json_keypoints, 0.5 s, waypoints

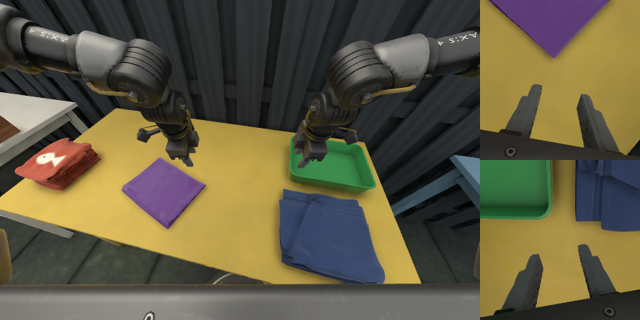R 472 -198 1021, 17 0 -99, -98 1 -17, 42. L 477 161 1023, 17 -1 -99, 99 -2 17, 42. Base. Camera 128 0 1418, 65 0 -76, 0 -100 0
{"right": {"points": [451.4, -198.5, 1139.5, 502.5, -198.9, 1026.6, 441.6, -198.0, 1016.0]}, "left": {"points": [456.7, 162.5, 1141.1, 507.6, 160.8, 1028.1, 446.7, 161.9, 1017.6]}, "base": [0.0, 0.0, 0.000]}

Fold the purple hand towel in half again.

{"right": {"points": [450.9, -198.8, 1139.7, 502.1, -199.2, 1026.8, 441.3, -198.3, 1016.1]}, "left": {"points": [456.3, 162.1, 1141.3, 507.2, 160.5, 1028.4, 446.3, 161.6, 1017.8]}, "base": [18.9, 2.6, 0.278]}
